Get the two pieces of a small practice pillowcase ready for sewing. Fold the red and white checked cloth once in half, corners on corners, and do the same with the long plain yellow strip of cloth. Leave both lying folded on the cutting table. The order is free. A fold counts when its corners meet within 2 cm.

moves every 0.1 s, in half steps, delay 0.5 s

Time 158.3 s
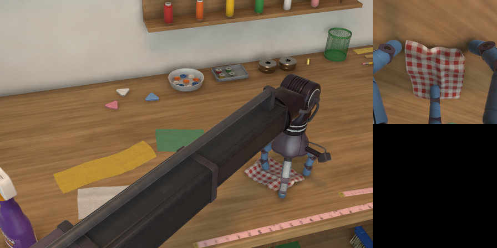C537 R562691446501600499403501474099t500439647i553530647m456526648e545630428

hold
hold
hold
R500498500498510496500t500506500i497498500m504498500
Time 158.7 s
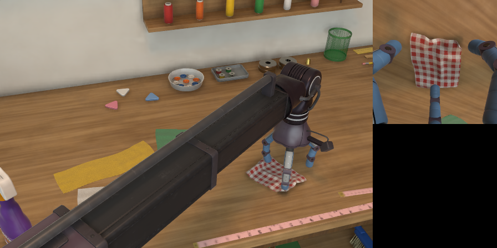C537 R562684446502600498403502474103t500439647i553530647m451528647e544622428

R500498500495518495500t500512500i492495500m509495500
R498498500495516495500t500512500i490494500m510494500
R498500500i490494500m510494500
R496500500498502500500i490494500m510494500
Rt500503500i490494500m510494500
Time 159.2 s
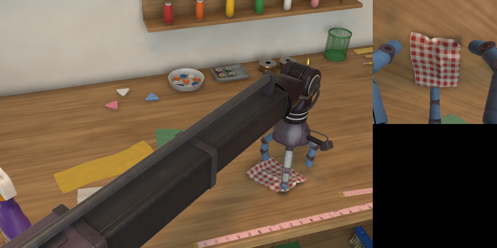C537 R562683446503600498404502474106t500439647i553531647m447530647e544622429

R496500500t500508500i490494500m510494500
R496500498t500512500i489494500m511494500
R494500499t500512500i489494500m511494500
R494500499t500512500i489494500m511494500
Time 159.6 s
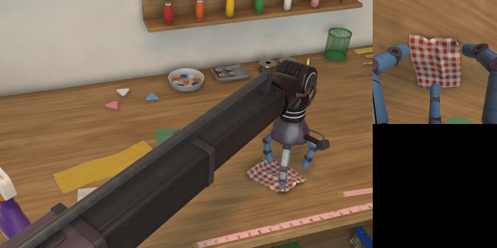C537 R562683446505600495402504482082t500452647i543525647m457525647e543622430

R494500501t500512500i490494500m510494500
R494500501t500512500i495497500m505497500
R494500501t500505500i496498500m503498500
R494500499i498499499m502499499
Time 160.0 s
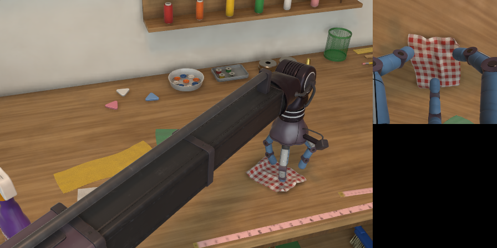C537 R561683446505600494402504482058t500460647i531518647m470517647e542622430

R494500499t500504498i492495497m507496497
R494500499t500503500i499499500m501500500
Rt500503499i496498499m504498499
R496500500t500500501i503502501m497501501
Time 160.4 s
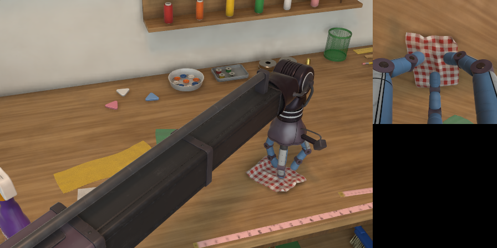C537 R560683446505600494402504482030t500476647i519511647m481511647e541622430

R496500500
R494500499
R494500499
hold
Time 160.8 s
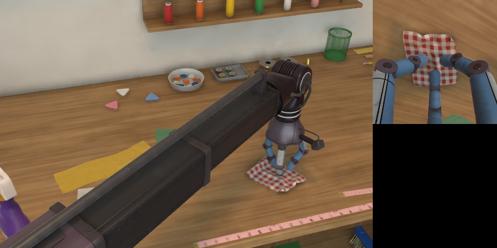C537 R559683445505600494402504482020t500480646i514508646m485509645e540622430

R498500500
R498500500
hold
hold
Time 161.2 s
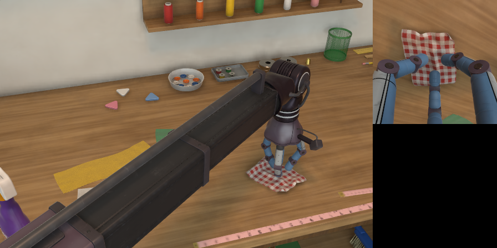C537 R558683445505600494402504482023t500480647i517510646m483509646e539622430

hold
R500502500
R500512500e498512498
R500526500e498526498
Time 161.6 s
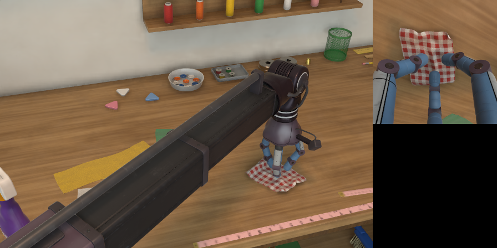C537 R557683445505600494402504482024t500480647i517510647m483510646e539622430

R500540500e500540498
R500544500e500544498
R500536500e500536498
R500520500e500520498
hold
Rm498502502
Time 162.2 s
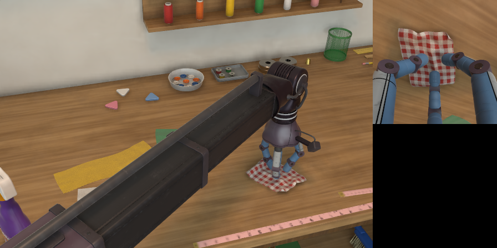C537 R557685445505600494402504482024t500480647i517510647m483510646e538624430

hold
Rm498503503
hold
Rt500496500i504502501m493506503
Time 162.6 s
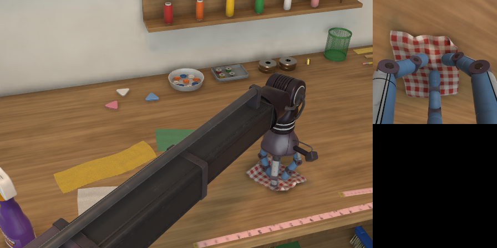C537 R557692446505600495402504482023t500480647i517510646m484508645e538631430

R504502498500498500500t500489500i510506501m487510503
R505502495t500481500i516510500m479514503
R505502495500496500500t500478499i521513500m474517502
R505502495500496502500t500482498i520511499m473517502
R504502498502496502500t500496500i514508499m475516502
R504502498502496502500i500499500m492505503
R504502500500496500500t500515498i479488496m515491498
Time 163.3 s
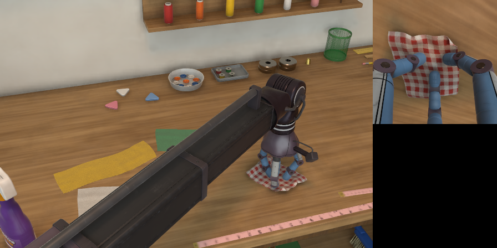C537 R557692445505600495402504482031t500473646i521512646m482510644e538631430

R506502499498496500500t500525493i464479488m531481489
R507502495498496498500t500530489i460477480m538477480
R507498495500496500500t500520494i476486489m525485488
R505498495502496500500t500485507i522513511m476514512
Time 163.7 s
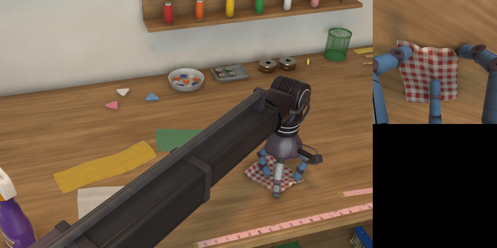C537 R559692444503600497402503480071t500456646i541524645m467520644e540631428

R508500497502496500500t500472509i531522512m466524513
R505500495500496500500t500475506i531521509m466523509
R505500495500496502500t500490501i512508502m482512503
Ri505503500m487508502
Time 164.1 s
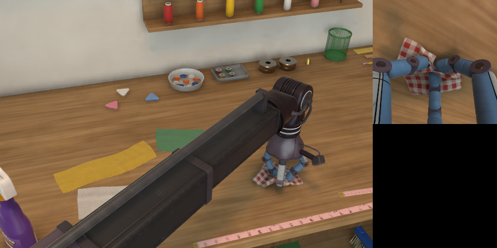C537 R559692443503600497403502477005t500485638i509502635m494501634e541631427

Rt500500498m489507502
Rt500499499i503499501m489507503
hold
Rt500500501i502498501m489507503
